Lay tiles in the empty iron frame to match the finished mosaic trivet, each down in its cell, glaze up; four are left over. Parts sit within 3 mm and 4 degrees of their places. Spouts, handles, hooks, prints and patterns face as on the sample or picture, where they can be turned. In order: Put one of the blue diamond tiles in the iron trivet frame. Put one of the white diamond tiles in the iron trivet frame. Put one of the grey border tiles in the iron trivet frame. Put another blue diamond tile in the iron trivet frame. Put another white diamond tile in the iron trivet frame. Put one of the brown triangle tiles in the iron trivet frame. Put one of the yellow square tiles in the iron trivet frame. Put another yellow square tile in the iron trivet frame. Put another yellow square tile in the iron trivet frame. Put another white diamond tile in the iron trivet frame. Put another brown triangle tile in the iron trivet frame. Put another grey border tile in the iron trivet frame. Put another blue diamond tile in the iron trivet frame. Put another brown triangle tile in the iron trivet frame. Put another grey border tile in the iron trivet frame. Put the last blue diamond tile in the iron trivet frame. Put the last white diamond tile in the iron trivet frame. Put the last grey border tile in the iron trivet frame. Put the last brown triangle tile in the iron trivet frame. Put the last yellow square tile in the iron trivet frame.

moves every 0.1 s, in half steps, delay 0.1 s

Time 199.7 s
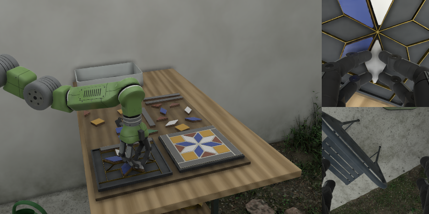C525 R381625360500600500534500594126t518426647i518574647m482574647r482426647e318589397 L474648466500600500573500568009t519512645i518487646m482488646r482513646e398588485

Lt499505501i500497500m500496500r500504500
Lt499507501i500495500m500494500r500505500
Li500494500m500493501r500506500
Li500496501m500496501r500503501
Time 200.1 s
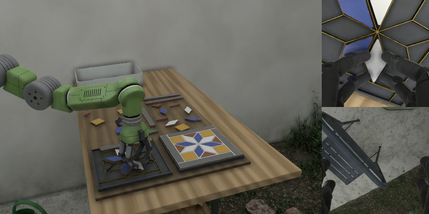C525 R381625360500600500534500594126t518426647i518574647m482574647r482426647e318589397 L474648466500600500573500568017t518517646i518484646m482484646r482516646e398588485

Lt500500501i500498501m500499501
Lt500499500
L496492500
L495486503
L489478516500504500500
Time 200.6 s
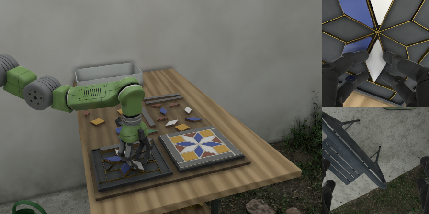C525 R381625360500600500534500594126t518426647i518574647m482574647r482426647e318589397 L473647466500600500573500568019t518518646i518482647m482482647r482518647e398588485

L477476535500506500500
L458480561500508500500
L445486583500510500500
L440494593500512500500
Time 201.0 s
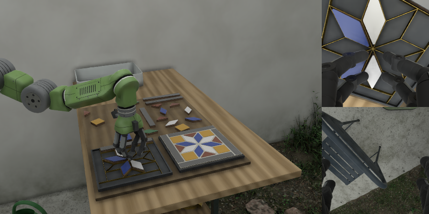C525 R381625360500600500534500594126t518426647i518574647m482574647r482426647e318589397 L468643475501600500576499565020t518517646i518482647m482482647r482518647e394592488

L439498596501512502500
L439500596501510502500
L438500594501510502500
L438500594501512502500
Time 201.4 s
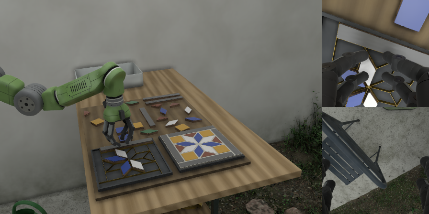C525 R381625360500600500534500594126t518426647i518574647m482574647r482426647e319589397 L453642498501600499582499558020t518517646i518482647m482482647r482518647e378600500

L439500596501512502500
L439500596501510502500
L439500596501510502500
L440500593501512502500
